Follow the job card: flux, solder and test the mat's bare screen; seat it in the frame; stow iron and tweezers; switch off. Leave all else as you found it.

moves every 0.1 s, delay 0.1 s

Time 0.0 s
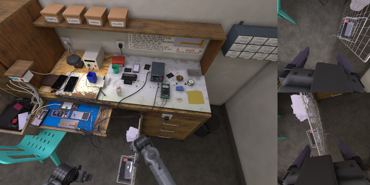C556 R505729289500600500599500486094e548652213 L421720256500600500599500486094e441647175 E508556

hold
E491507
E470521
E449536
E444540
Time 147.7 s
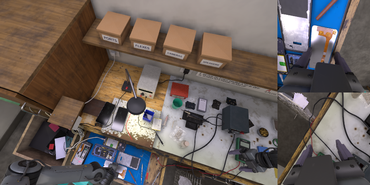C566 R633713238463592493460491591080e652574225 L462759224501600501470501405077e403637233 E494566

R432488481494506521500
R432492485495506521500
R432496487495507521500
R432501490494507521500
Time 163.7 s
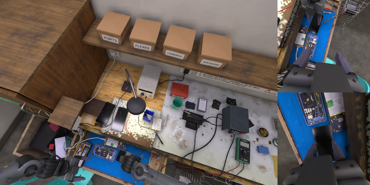C566 R485745241486599506536500593058e570654209 L432713233549587489479500402084e364590214 E494566

R533455488496500489500
R528464490497500490500
R518477493497500493500
R508489497
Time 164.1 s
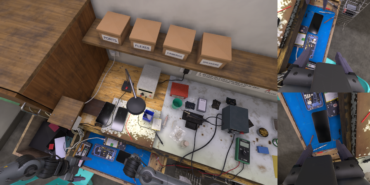C566 R496729237499600500536500593080e580654208 L432713233549587489479500402084e364590214 E494566

hold
hold
R500500500
hold
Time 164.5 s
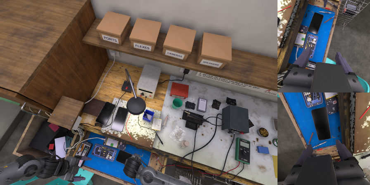C566 R497728237500600500536500593080e580653208 L432713233549587489479500402084e364590214 E494566

hold
hold
hold
hold
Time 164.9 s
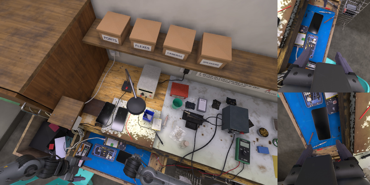C566 R497728237500600500536500593080e580653208 L432713233549587489479500402084e364590214 E494566

hold
hold
hold
hold
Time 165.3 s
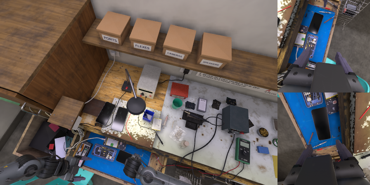C566 R497728237500600500536500593080e580653208 L432713233549587489479500402084e364590214 E494566

hold
hold
hold
hold
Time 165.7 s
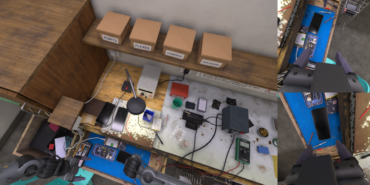C566 R497728237500600500536500593080e580653208 L432713233549587489479500402084e364590214 E494566

hold
hold
hold
hold
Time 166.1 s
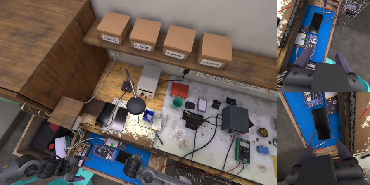C566 R497728237500600500536500593080e580653208 L432713233549587489479500402084e364590214 E494566

done
